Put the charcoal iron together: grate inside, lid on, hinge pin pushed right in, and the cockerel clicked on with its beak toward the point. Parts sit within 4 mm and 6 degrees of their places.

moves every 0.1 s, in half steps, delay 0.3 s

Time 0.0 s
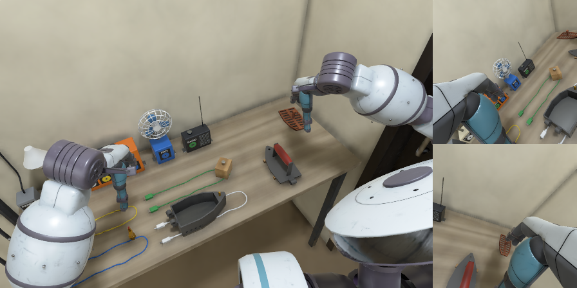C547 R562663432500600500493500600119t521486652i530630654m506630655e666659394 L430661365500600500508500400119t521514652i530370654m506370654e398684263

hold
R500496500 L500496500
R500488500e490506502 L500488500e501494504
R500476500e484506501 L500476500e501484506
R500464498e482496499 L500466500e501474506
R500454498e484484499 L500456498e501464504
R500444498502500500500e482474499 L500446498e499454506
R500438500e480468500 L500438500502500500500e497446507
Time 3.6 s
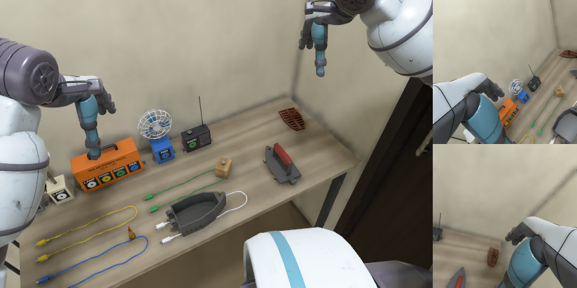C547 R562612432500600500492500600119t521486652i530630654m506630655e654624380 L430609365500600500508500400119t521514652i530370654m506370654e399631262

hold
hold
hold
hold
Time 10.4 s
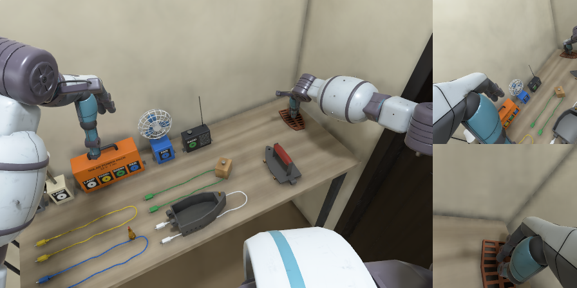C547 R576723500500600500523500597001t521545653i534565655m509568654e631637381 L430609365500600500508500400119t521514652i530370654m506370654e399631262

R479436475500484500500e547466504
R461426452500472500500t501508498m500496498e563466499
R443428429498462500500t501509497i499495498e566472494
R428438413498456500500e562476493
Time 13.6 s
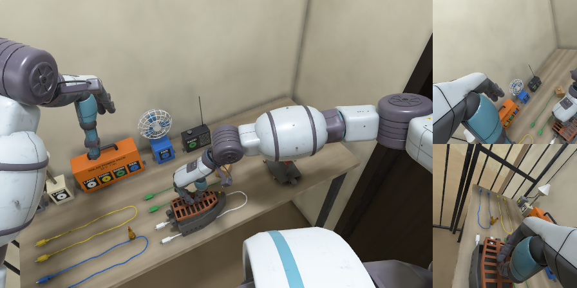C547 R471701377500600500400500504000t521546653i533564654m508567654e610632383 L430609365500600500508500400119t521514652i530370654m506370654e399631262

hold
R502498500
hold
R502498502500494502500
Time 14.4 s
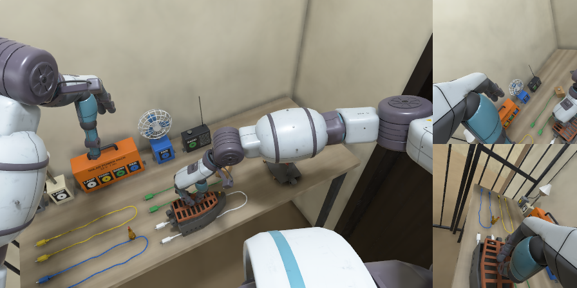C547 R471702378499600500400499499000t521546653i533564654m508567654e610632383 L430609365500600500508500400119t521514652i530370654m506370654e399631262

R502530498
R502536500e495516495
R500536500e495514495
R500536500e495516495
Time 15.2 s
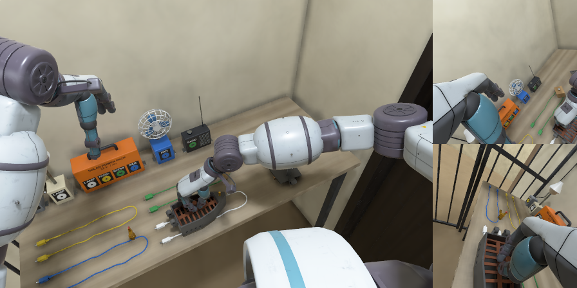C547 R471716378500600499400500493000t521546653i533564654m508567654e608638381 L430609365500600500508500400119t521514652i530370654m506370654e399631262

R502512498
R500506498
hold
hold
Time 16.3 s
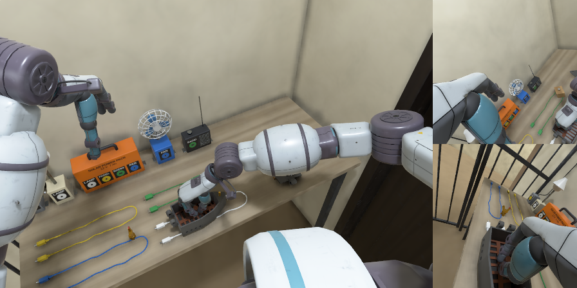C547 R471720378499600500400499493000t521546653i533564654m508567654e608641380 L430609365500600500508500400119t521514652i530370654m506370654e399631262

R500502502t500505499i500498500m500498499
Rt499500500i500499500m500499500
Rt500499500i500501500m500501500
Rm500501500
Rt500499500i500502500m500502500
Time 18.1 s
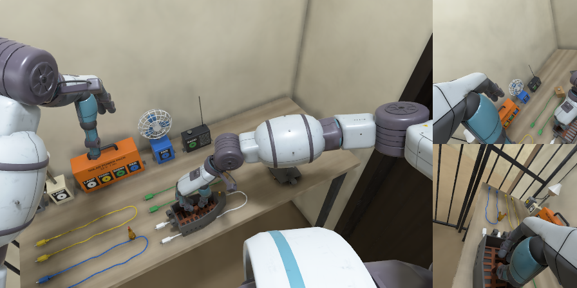C547 R473705379499600501400500492015t521541653i534575655m509576654e611632383 L430609365500600500508500400119t521514652i530370654m506370654e399631262

R599472566500488490500e570462508
R601478565500490490500e572466504
R601482565502490489500e569472500
R601484565503488491500e566478496
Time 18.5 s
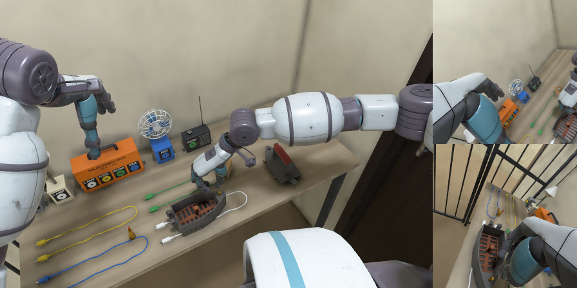C547 R491696390506600503401506485015t521541653i534575654m509576654e624624386 L430609365500600500508500400119t521514652i530370654m506370654e399631262

R601488567500488490500e562480495
R603490567500490490500e558482494
R603494567500490490500e554484493
R603498567502490489500e551486491
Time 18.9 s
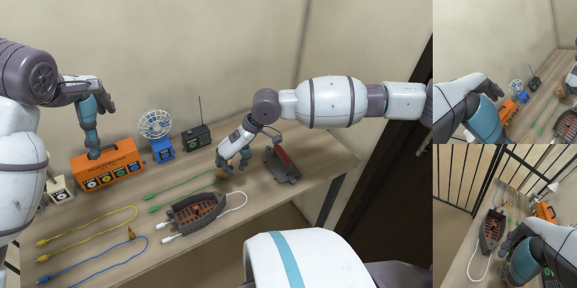C547 R512693404511599505403512477015t521541653i534575654m509576654e638619385 L430609365500600500508500400119t521514652i530370654m506370654e399631262

R601502567502490489500e543488490
R601508565502490489500e539492489
R594514561500490490500e529494491
R582526552500490490500e519500495
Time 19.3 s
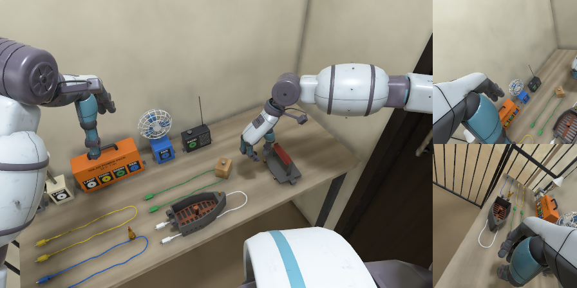C547 R533692417517598508406518471015t521541653i534575654m509576654e649616383 L430609365500600500508500400119t521514652i530370654m506370654e399631262

R560532538500492490500
R532530523501494494500
R512520510501498496500
R502510502
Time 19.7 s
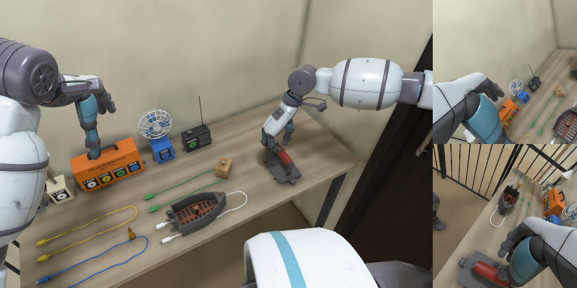C547 R550697428522597509410524464015t521541653i534575654m509576654e655616382 L430609365500600500508500400119t521514652i530370654m506370654e399631262

hold
hold
hold
R500510500t500496500i500504500m500504500
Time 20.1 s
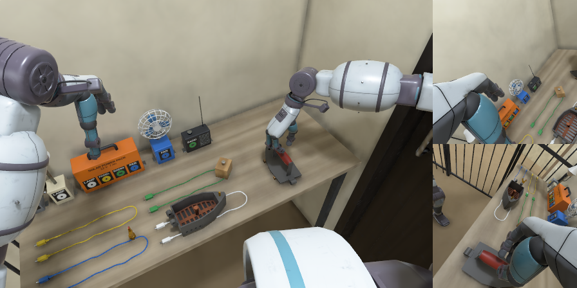C547 R552699430524597510411526463015t521541653i534575654m509576654e654617382 L430609365500600500508500400119t521514652i530370654m506370654e399631262

R500522502t500492500i500508500m500507500
R500536502500498500500t500490500i500510500m500510500
R500542502t500489500i500511500m500511500
R500544500t500491500i500509500m500509500
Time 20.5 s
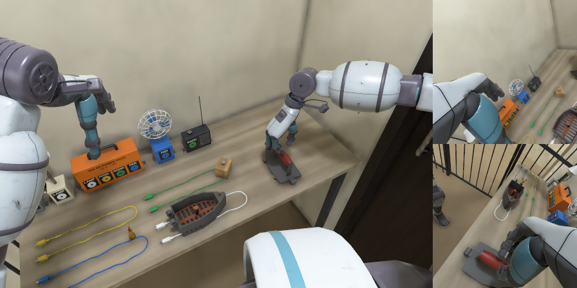C547 R552701430524597510411526463022t521537653i534579654m509579654e654618381 L430609365500600500508500400119t521514652i530370654m506370654e399631262

R500538500
R500526500e494508499
R500518500e496502501
hold
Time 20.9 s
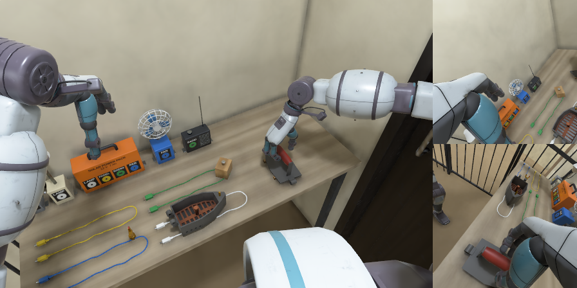C547 R552709430524597510411526463045t521526653i534591654m509591654e652623381 L430609365500600500508500400119t521514652i530370654m506370654e399631262

hold
hold
hold
Rt500502500i500499500m500499500
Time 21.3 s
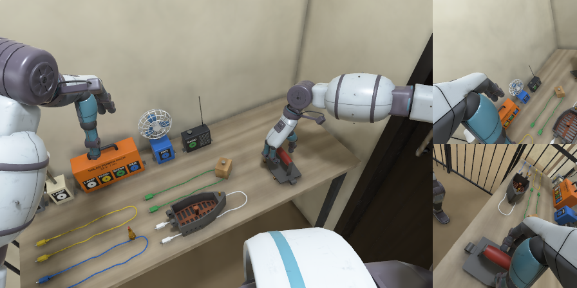C547 R552712430524597510411526463046t521525653i534591654m509591654e652624381 L430609365500600500508500400119t521514652i530370654m506370654e399631262

Rt500506500i500495500m500496500
hold
Ri500495500m500496500
Rt500504500i500495500m500496500
Ri500495500m500496500
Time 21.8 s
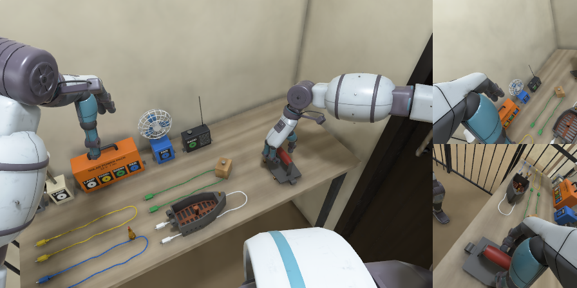C547 R552712430524597510411526463038t521529653i534587654m509588654e652624381 L430609365500600500508500400119t521514652i530370654m506370654e399631262

Rt500504500i500495500m500496500
Rt500504500i499500500m500496500
Rt500504500i500501500m500496500
Rt500504500m500501500
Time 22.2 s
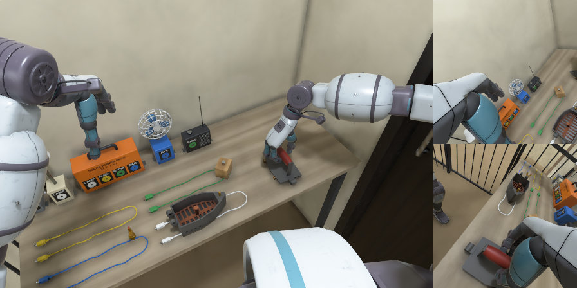C547 R552712430524597510411526463030t521533653i534583655m509583654e652624381 L430609365500600500508500400119t521514652i530370654m506370654e399631262

Rt500502499i500498499m500499499
Rt501509497i499494498m500495498
Rt501516495i499490498m499490497
R500500500t502519495i499489498m499489497
Ri499490498
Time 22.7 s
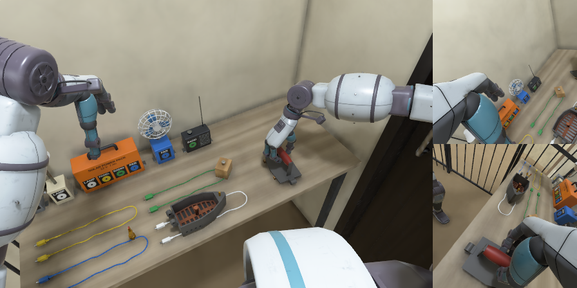C547 R552712430524597510411526463025t522537653i533582654m509582654e652624381 L430609365500600500508500400119t521514652i530370654m506370654e399631262

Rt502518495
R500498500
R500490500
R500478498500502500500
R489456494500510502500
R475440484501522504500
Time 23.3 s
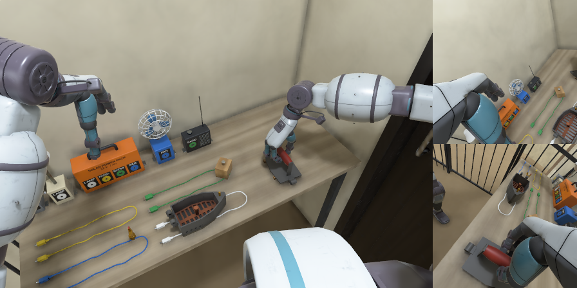C547 R552712430524597510411526463023t522538653i533581655m509581654e652624381 L430609365500600500508500400119t521514652i530370654m506370654e399631262

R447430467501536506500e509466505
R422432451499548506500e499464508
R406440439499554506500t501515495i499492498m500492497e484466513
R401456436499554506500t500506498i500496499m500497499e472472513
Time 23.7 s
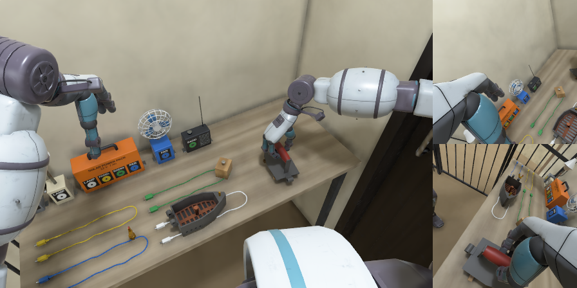C547 R547701427523597507406524476015t522543652i533578654m509578654e654619381 L430609365500600500508500400119t521514652i530370654m506370654e399631262

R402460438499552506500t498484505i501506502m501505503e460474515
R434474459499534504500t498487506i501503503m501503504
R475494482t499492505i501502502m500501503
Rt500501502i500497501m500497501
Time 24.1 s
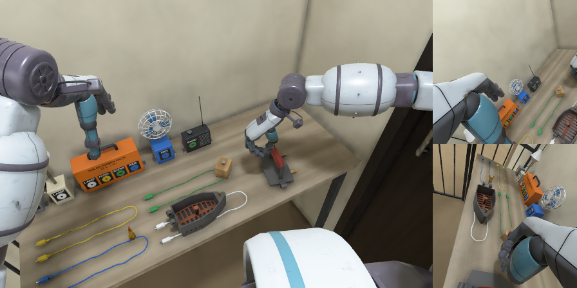C547 R527690414520598499403520513000t523554649i533572652m509572651e648612384 L430609365500600500508500400119t521514652i530370654m506370654e399631262

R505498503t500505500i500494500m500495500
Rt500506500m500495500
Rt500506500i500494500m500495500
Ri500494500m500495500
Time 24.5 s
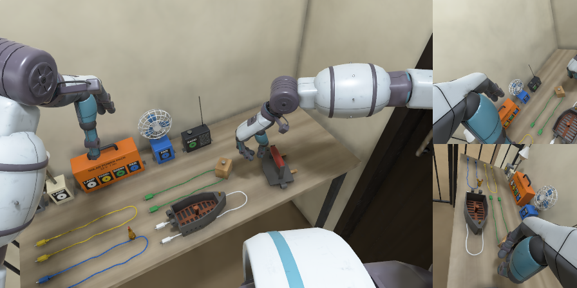C547 R524689412520598497404520519006t522546654i533573655m509572655e647612385 L430609365500600500508500400119t521514652i530370654m506370654e399631262

R502500502500498500500t500500499i500500499m500500499
R514502510499492504500t500489500i501510500m500511500
R534508522498482511500t500476501i501521501m500524501
R566516541499470516500t500470500i500523500m500526500
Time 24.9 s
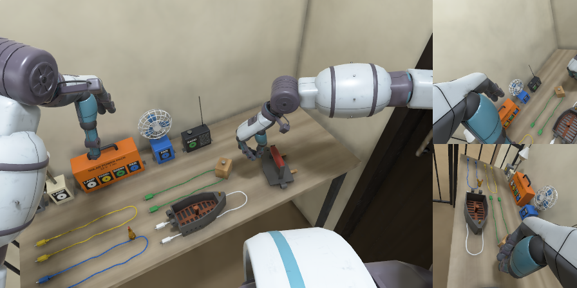C547 R524689412519598497404520518000t522551654i534566655m509566655e647612385 L430609365500600500508500400119t521514652i530370654m506370654e399631262

R589524553498460521500i499520499m500520499
R593530557500460520500m500510499
R577536547499466516500e540544473
R548532532500476512500i500502500
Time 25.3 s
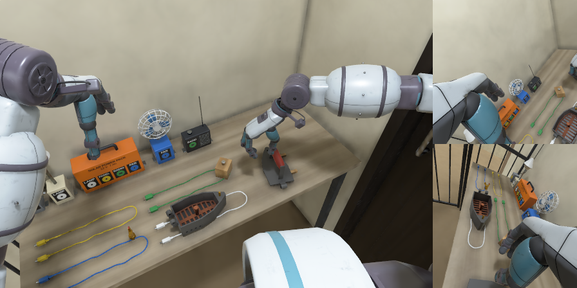C547 R535692419510600499400510499049t522523654i534591655m509594654e658618380 L430609365500600500508500400119t521514652i530370654m506370654e399631262

R522524519501484506500
hold
hold
R500498500
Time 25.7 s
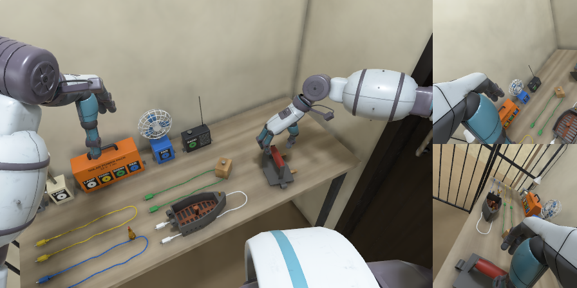C547 R546699426500600500402500480058t522519653i533597654m509597654e663626376 L430609365500600500508500400119t521514652i530370654m506370654e399631262

R502502500500500500500
hold
R500500500
R498502500t500503500i500498500m500498500
